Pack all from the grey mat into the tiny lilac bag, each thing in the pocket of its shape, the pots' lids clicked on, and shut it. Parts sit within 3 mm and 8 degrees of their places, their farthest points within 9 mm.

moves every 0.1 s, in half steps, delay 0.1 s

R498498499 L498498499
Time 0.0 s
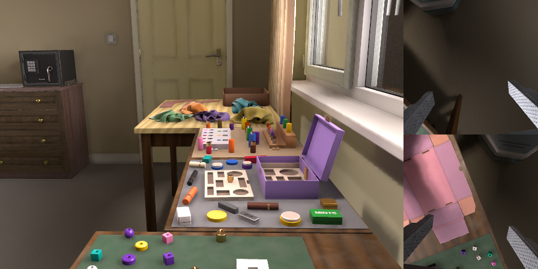C514 R443519255500600500418500558128e445467171 L360522344500600500418500557128e285470307

B501501500
B503503498
B505506497
B508508495
B511511493
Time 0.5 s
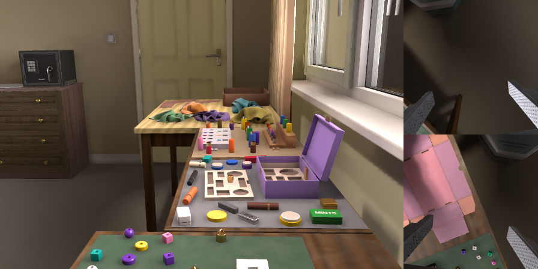C514 R443519256500600500419500558128e445467172 L361521346500600500418500558128e285470308

B513514491
B516518490
B519520489
B521523487
B523525486
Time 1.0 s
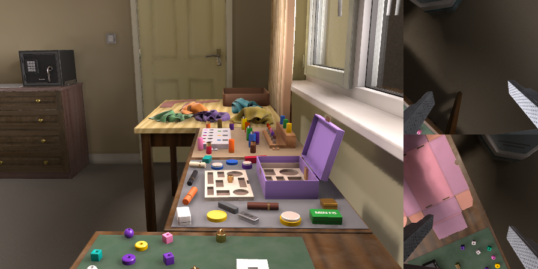C514 R444519262500600500421500561128e442467178 L365521355500600500421500561128e288470320

B526527484
B529530482
B531532481
B533535480
B535537478
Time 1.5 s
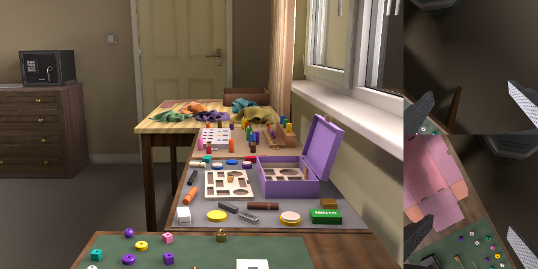C514 R446519276500600500425500566128e438467193 L373522374500600500425500566128e294470345

B537539477
B539541476
B542543475
B544545473
B545546473
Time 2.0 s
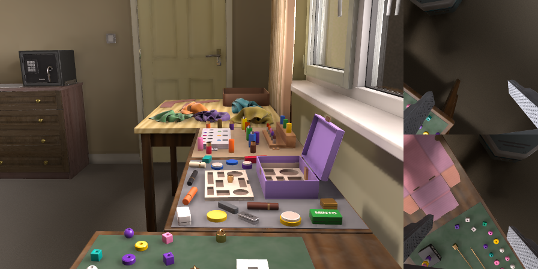C514 R448519291500600500431500572128e435467206 L384521394500600500431500572128e302470369

B546548472
B547549471
B549550469
B550551469
B552553469
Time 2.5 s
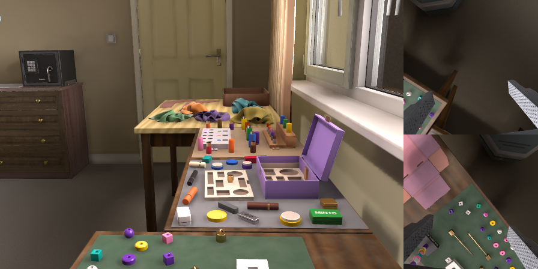C514 R454519310500600500439500579128e432467227 L402521420500600500439500579128e317470403

B552554468
B553555468
B554555467
B555555467
B555556467
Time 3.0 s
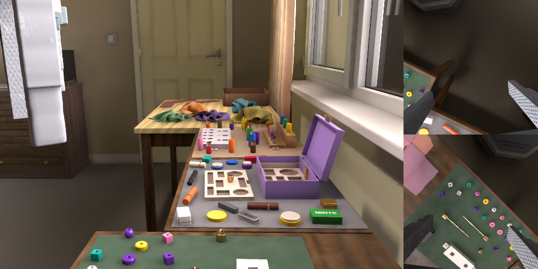C514 R463519330500600500449500586128e431467251 L424521446500600500449500586128e338470439

B555556467
B555556466
B555556466
B554556467
B554556467
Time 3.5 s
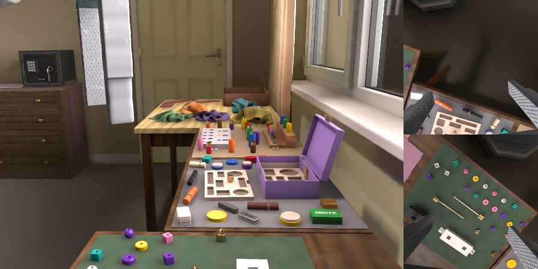C514 R475519350500600500460500592128e433467275 L451522470500600500460500592128e364470473

B554555467
B554555467
B553554468
B551553469
B550552469
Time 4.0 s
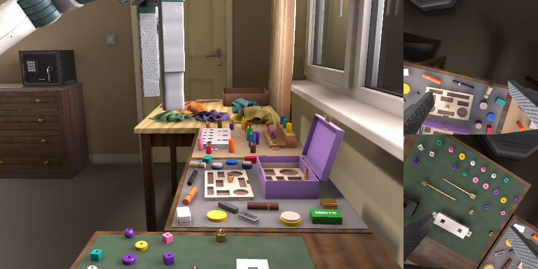C514 R489519368500600500471500596128e439467299 L479522490500600500471500596128e394470504

B549551470
B548550470
B547548472
B546547472
B544545473
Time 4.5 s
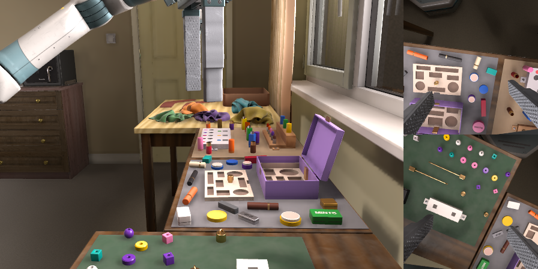C514 R504519383500600500482500598128e446467320 L507522505500600500481500598128e424470529

B542543474
B539541476
B537539477
B536538478
B534536479
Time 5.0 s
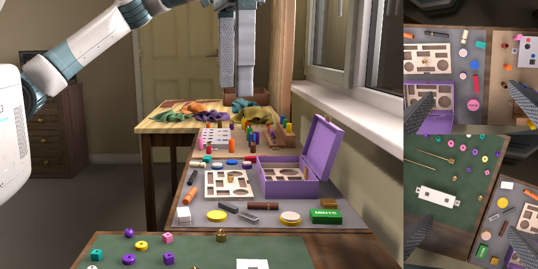C514 R517519394500600500491500600128e453467337 L531522515500600500491500600128e451470547

B532533480
B529530482
B527528484
B524526485
B522523486
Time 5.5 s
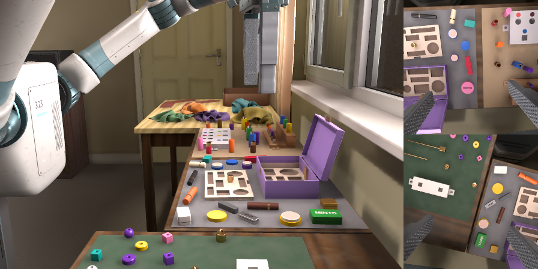C514 R527519401500600500497500600128e460467349 L550522521500600500497500600128e473470558

B519520488
B517518490
B514515491
B511512493
B508509495
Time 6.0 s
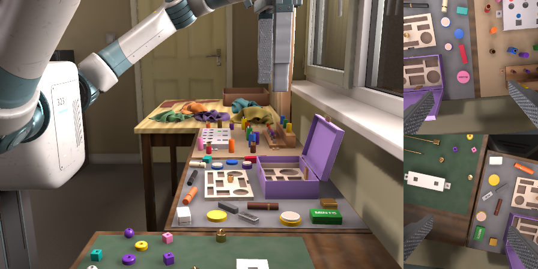C514 R534519405500600500501500600128e465467356 L561522524500600500501500600128e486470565

B506507496
hold
hold
hold
hold
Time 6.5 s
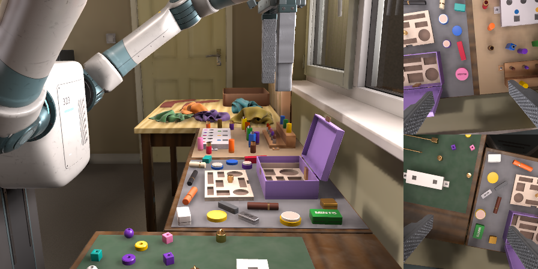C514 R535519406500600500502500600128e466467358 L563522525500600500502500600128e490470567

hold
hold
R501512504500498500500 L494516500
R504530507500496500489 L489534499500498500492
R510556512500494500500 L482560497
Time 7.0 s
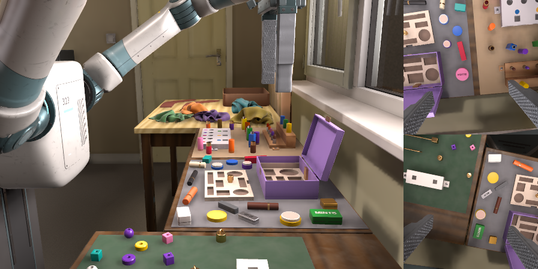C514 R535520406500600500502500600128e466467358 L563523525500600500502500600126e490470567

R516574518500494500481 L479578494500496500481e504522532
R519586521500492500500 L475592493500496500500e502524535
R521588521500492500483 L472596492500496500481e504526532
R519590521500492500500 L472596492498496501500e507530529
R522590523499492498481 L472596492498496501482e508530525
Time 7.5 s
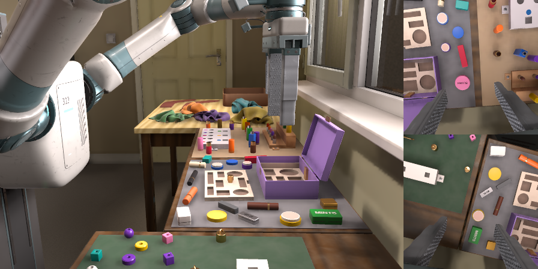C514 R539537410499600500496500600082e472473357 L558541523500600501499499600082e490474574

R520590523499492498500 L472596492498496501500e511532522
R522590523499492498484 L472596492500496500481e512532517
R522590523502492499500 L472596492500496500500e513532515
R522592523502492499500 L472596492500496500483e514534512
R519592521502492499500 L474596491499496498500e516536510
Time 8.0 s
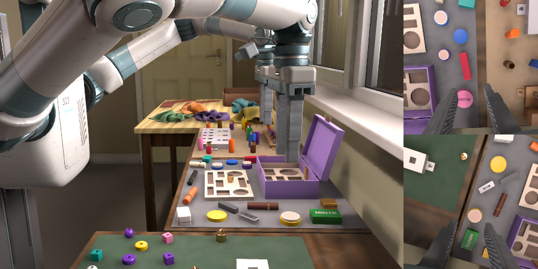C514 R544557415500600500490500600047e479481359 L553562521500600500496500600031e492480579

R518590519499492498500 L474594491499496498500e517536507
R513590515 L475588493500496500500e517540509
R509588510499496498500 L473578494498496501500e521552515
R503580503 L477558492498496501500e517548514
R501570502500498500500 L484538494
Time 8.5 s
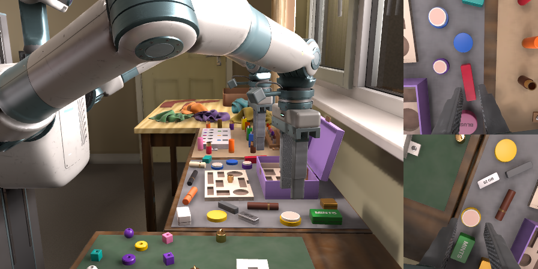C514 R548578418500600500486500599047e487492361 L547583520500600500493500600028e495489583

R498550501 L491518497
R498532501e509516503
R498516501e506506505
hold
hold
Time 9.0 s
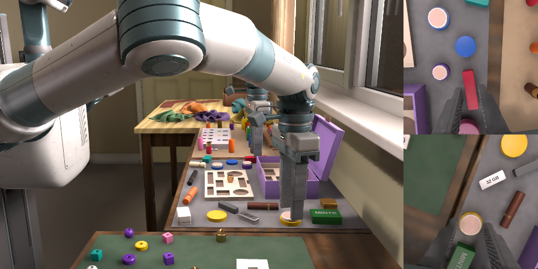C514 R548586418500600500485500599047e488495362 L546585519500600500492500600028e496491583

hold
hold
hold
R498496499 L496496501
R496496499
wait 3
R498504501
R498510501
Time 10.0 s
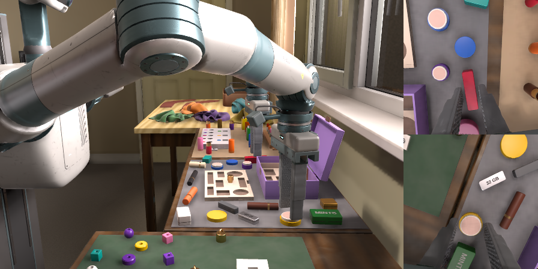C514 R547586418500600500485500599047e488495361 L546585519500600500492500600028e495491583

R500512500
R500510500
hold
R498502501
hold
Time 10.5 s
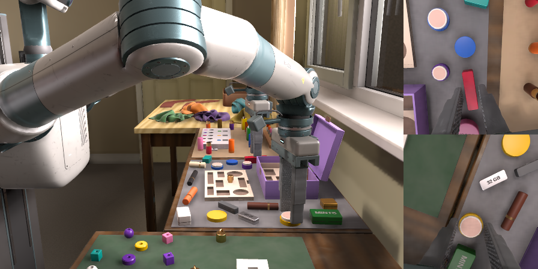C514 R548588418500600500485500599047e489496361 L546585519500600500492500600028e495491583

R498500501500500500485
hold
hold
hold
R496492507500500500494
R493482519
